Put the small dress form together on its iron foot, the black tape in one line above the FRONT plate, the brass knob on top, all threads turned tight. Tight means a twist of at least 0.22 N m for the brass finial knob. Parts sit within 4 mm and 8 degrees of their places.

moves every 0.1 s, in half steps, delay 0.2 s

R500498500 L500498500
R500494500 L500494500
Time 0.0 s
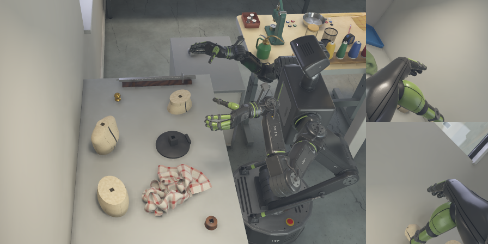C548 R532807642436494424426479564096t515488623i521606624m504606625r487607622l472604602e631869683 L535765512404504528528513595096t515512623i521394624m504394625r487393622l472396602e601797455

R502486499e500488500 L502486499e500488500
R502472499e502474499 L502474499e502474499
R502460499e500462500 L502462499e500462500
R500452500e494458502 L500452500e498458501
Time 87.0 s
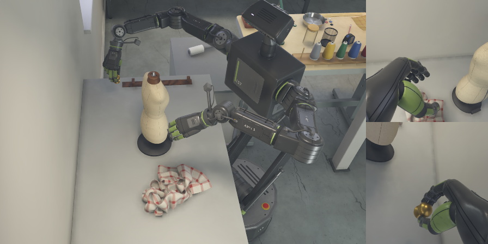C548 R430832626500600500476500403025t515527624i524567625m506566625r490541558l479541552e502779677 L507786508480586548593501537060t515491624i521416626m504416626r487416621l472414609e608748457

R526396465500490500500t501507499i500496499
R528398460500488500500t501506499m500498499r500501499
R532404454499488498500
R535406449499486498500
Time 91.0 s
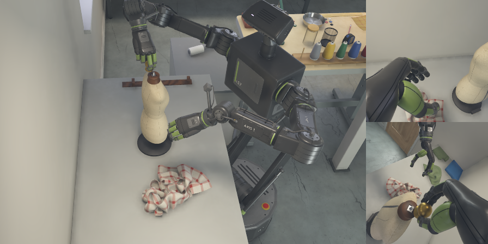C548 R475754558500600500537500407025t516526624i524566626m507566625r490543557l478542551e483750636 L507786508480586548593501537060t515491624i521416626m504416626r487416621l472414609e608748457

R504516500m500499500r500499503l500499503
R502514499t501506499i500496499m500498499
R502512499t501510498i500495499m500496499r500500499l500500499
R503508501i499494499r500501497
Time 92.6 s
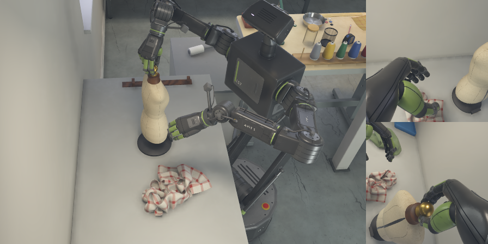C548 R478761558501600501445501416021t515529624i524565625m506565625r490543557l478542551e486747647 L507786509480586548593501537060t515491624i521416626m504416626r487416621l472414609e608748457

R506490498500602500500t502506499i499496499m500498500e513438438
R506492498502602499500t502504499i499497499r500500501e532414437
R506492498502602499500t502503499i499498499m500499499r500499502l500499502e555394435
R506492500503602501500t502502499m500499499r500499503e571394431
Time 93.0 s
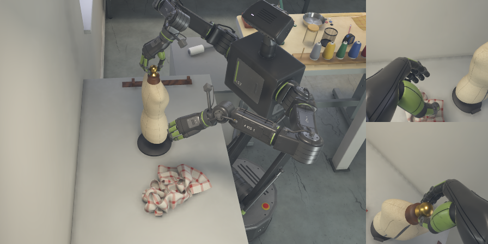C548 R478760558501600500403501478022t515528624i524565626m506565626r490543556l478542551e489735638 L507787508480586548593501537060t515491624i521416626m504416626r487416621l472414609e608748457

R504494500503602501500i499499499r500499504l501498503e575408421
R502496499500600500500i499498500r500500502l500500502e569432415
R503496501500578500500t500502500i500499500m500499500r500500499l501500500
R503496501500546500500t499500500i501500500m500501500l500500499
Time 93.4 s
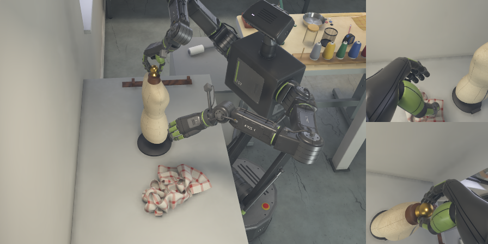C548 R479760558500600500415500552025t515527624i524566625m506566626r490542560l479540554e502714623 L507786508480586548593501537060t515491624i521416626m504416626r487416621l472414609e608747457

R501496504500488500500t500498500i500502500m500502500l500500498e502498506
R500498504500430500500t500496500i500505500m500504500
R502498506500398500500t500493500i499508500m500507499r500500502l500500502
R502498506498392501500t500495500r500499504l500500502e474530593
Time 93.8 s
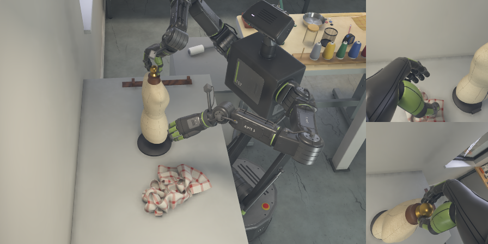C548 R479759557500600500423500563028t515525624i524568626m506568626r490542559l478540553e508709616 L507787508480585548593501537060t515491624i521416626m504416626r487416621l472414609e608748457

R501498504498394501500i500503500m500503500r500499504l501498503
R501496502499392503500r500499505l501498503
R500498500499394503500m500499500r500499503l501499503e469566579
R501498502500394500500r500500502
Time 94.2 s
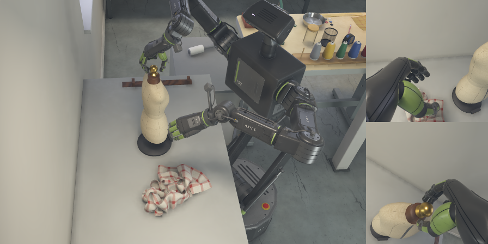C548 R479759558500600500401500487040t515520624i524574626m506575625r490541562l478539556e502715635 L507786508480585548593501537060t515491624i521416626m504416626r487416621l472414609e608748457

R501498504500392500500r500500502l500500502e472568553
R501498504498392501500t500502500i500498500m500499500l500500502
R503496501497394499500t501504499i499497499m500498499r499500500l500500501
R502498499499392498500t500501500i500499500m500499500r499500500e472542489
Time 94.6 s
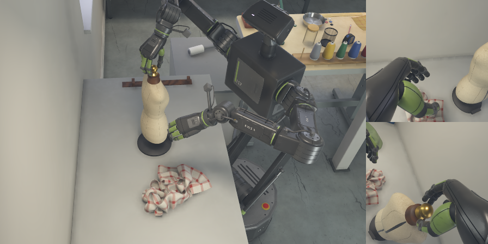C548 R479759558500600501441501419039t515520624i524574626m506574625r490540566l479539559e496730650 L507786508480586548593501537060t515491624i521416626m504416626r487416621l472414609e608748457

R500498500500392500500
R502498499498396501500
R504498499497428499500
R504498499500472500500
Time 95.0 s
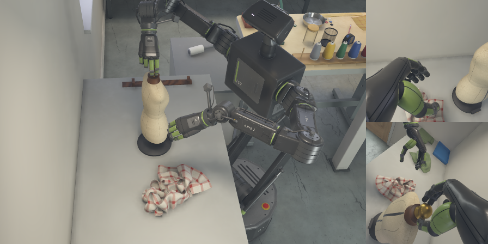C548 R478759558500600501518501402037t515521624i524573626m506573625r490540566l479539559e490739648 L507786508480586548593501537060t515491624i521416626m504416626r487416621l472414609e608748457

R505498502500494500500r501500500
hold
R503498503500500500500t500503500i500495500m500496500
R500498500500494500500t500505500i500494500m500495500
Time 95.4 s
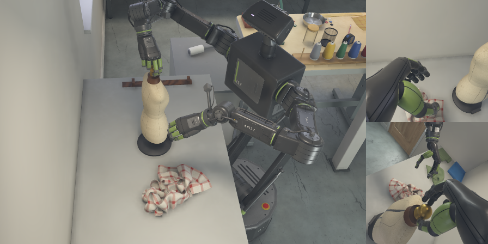C548 R479759558500600500540500408037t515521624i524573626m506573625r490540566l479539559e487742643 L507786508480586548593501537060t515491624i521416626m504416626r487416621l472414609e608748457

R500498500500490500500i500494500m500495500
R502498499501526502500t500504500i500496500m500495500e511488517
R504498500503576501500t500501500
R507498502500602500500t501505499i499496499m500498499
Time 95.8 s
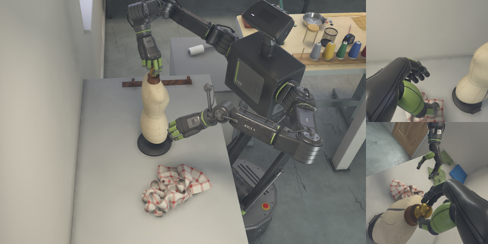C548 R478760558500600500541500409028t515525624i524567626m506568625r490540566l479539559e487742642 L507786508480586548593501537060t515491624i521416626m504416626r487416621l472414609e608748457

R505498502500606500500t502512497i499493498m500496498r500500497l500501498e529470534
R503498501500606500500t502517495i498491497m500494497l501500497
R503498497500604500500l501501497
R503496497500604500500t503516496i499491498m500492497r500500497l501501498e526438473
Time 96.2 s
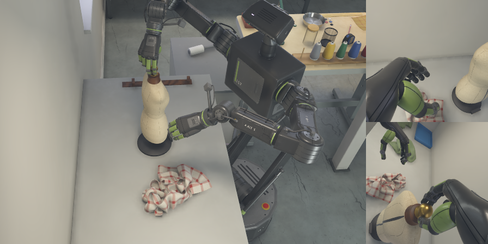C548 R479760558500600501468501405025t514526624i524565625m506566625r491540565l479539558e493737652 L507786509480586548593501537060t515491624i521416626m504416626r487416621l472414609e608748457

R503496497500604500500i499491498l500500498
R504498499500606500500r500500497l500500498e532428435
R504498500502606499500r499500497l500500498
R504498500502606499500
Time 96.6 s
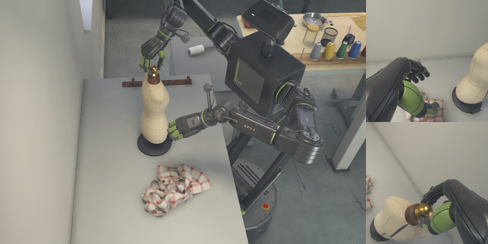C548 R478760558501600499406500465023t514527624i524564625m507565625r491540561l479540555e500721643 L507786508480586548593501537060t515491624i521416626m504416626r487416621l472414609e608748457

R504498499502604499500t503515497i498492498m499493498r500501497l500501498e531450404
R502498499502604499500t503514497i498493498l500501498
R503500501502604499500t502512497i499494498m500495498
R504500500502580499500t501505499i500497499m500498499r500500501l500499500
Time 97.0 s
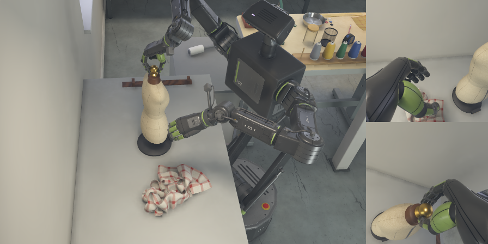C548 R478759558500600499406500534023t515527624i524565626m506565625r490540558l479541553e505712629 L507786508480586548593501537060t515491624i521416626m504416626r487416621l472414609e608748457

R504500500502548499500t500499500i501500500m501501500l500499501e511496453
R503498503499488498500t500497500i500502500m500502500r499499501
R501498504499428498500t500495500i500505500m500504500l500500501
R500498506500398500500t500493500i500509500m500507500r500500502l500500503e479518587
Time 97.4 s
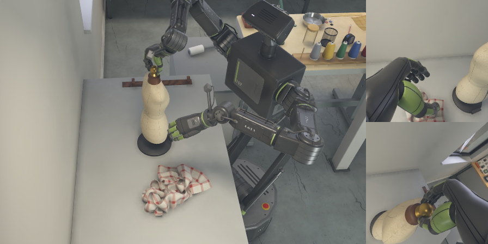C548 R479760557500600500432500573026t514526624i525565626m506567625r490541558l478540552e508709614 L507787508480585548593501537060t515491624i521416626m504416626r487416621l472414609e608748457

R500498506499390503500t500496500i499508500m500507500r500500504
R501496504498390501500t501498500i499504500m500504500r500499504l500500503e469544596
R501498502498390501500m500501500r500500502l500500503
R500498500498392501500r500500502
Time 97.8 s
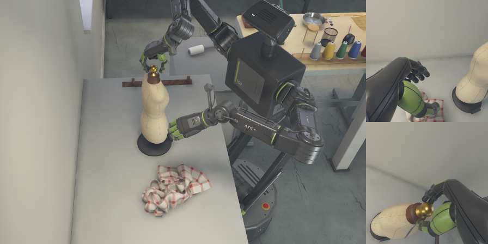C548 R479760558500600500400500505039t514520624i524574626m506574625r490540561l478540555e504713631 L507786508480585548593501537060t515491624i521416626m504416626r487416621l472414609e608748457

R501498502500392500500r500500502e471572566
R501496504498394501500r500500502l501500501
R503496501498394501500t500502500i500497500m500498500r500500502l501499502
R503496501498396501500t500505500i500494500m500496500e473548508
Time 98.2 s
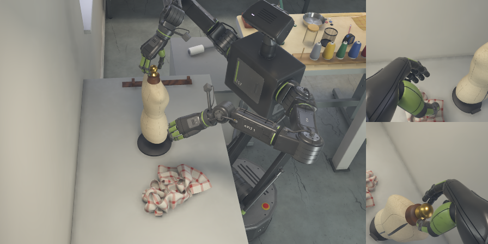C548 R479760558500600501428501431040t515520624i524574626m506574625r490540564l478540558e497727648 L507787508480585548593501537060t515491624i521416626m504416626r487416621l472414609e608748457

R502498499500398500500m500496500
R500498500500394500500t500504500i500494500m500496500
R501500502499394498500t500504500i500496500m500496500e471522449
R503498501497446499500i500497500m500496500
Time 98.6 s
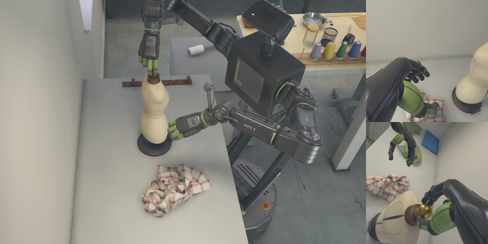C548 R479759558499600501498501400031t515524624i524569626m506570625r490540566l479539560e492738651 L507786508480586548593501537060t515491624i521416626m504416626r487416621l472414609e608747457

R504498499500534500500t500501500m499500500
R507498502502588499500t500507498i499496499m500498499r500501499l500500499
R508496504500604500500t501514497i499493498m500495498r500500497l501500497e530470536
R504498500500606500500t502516495i499491497m500493497
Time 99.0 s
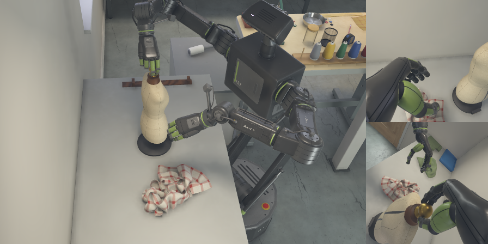C548 R478760558500600501501501400027t515526624i524566626m506568625r490540565l479539559e491739650 L507786508480586548593501537060t515491624i521416626m504416626r487416621l472414609e608748457

R501498497500604500500t502514496i499493498m500492497r500500497
R500498496500604500500t502515496i499491498m499490497r500500497l501500497e528438477
R501498497500606500500
R504498500500606500500r500500497
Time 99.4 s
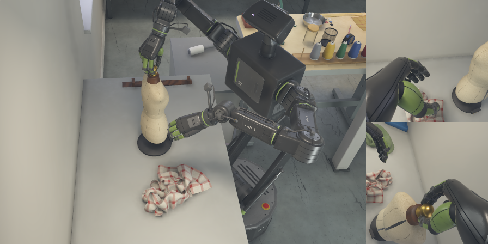C548 R479760558500600500437501422023t515528624i524564625m506568625r490540562l479539557e495732651 L507786508480586548593501537060t515491624i521416626m504416626r487416621l472414609e608748457

R504498500500606500500t503516496r500501497l500500498e532432424
R504498500502606499500
R503500501502606499500t503515496i499494498m500493498r500501498l500501498e533448403
R502500499500606500500t502514496
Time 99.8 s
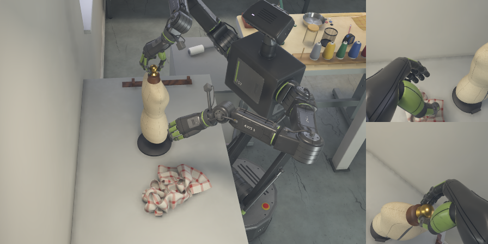C548 R479760558500600500400500491023t515527624i524563625m506567625r490540559l479539554e502718640 L507786508480586548593501537060t515491624i521416626m504416626r487416621l472414609e608748457

R502500499499604498500t502512497i499495498m500494498
R503500501501584497500t501506499i499497499m500497499e516488422
R503500501502556499500t500499500i500500501m499500500r500500501l500499501
R503498503500528500500t500498500i500502500m500502500
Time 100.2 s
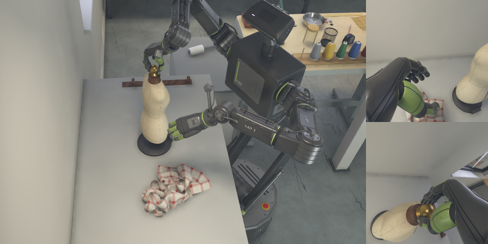C548 R479760557500600500423500563023t515528624i524564625m506567625r491541557l479540552e507709620 L507786508480585548593501537060t515491624i521416626m504416626r487416621l472414609e608748457

R503498503500510500500t500496500i500504500m500504500
Rt500493500i500510499m501507500r500500502l500500502
Rt500494500r500498503l500500503
Rt500497500i500506500m500502500r500500506
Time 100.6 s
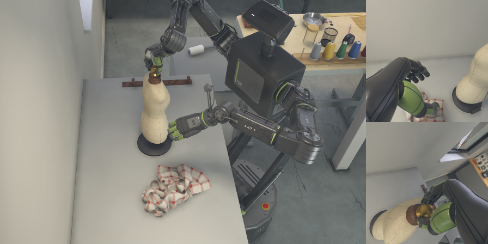C548 R479760557500600500436500577030t515524624i524567625m506570625r491541558l479539553e509708613 L507786508480585548593501537060t515491624i521416626m504416626r487416621l472414609e608747457

R501500502
Rm500499500l500500502
Ri500499500r499500502
hold
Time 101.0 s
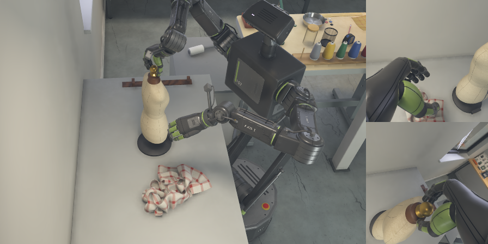C548 R479760557500600500436500577040t515520624i524574625m506574625r491540564l479539556e509708613 L507786508480585548593501537060t515491624i521416626m504416626r487416621l472414609e608747457

Rl500500502
hold
hold
R501498504498454501500l501500501
R500498506498408501500
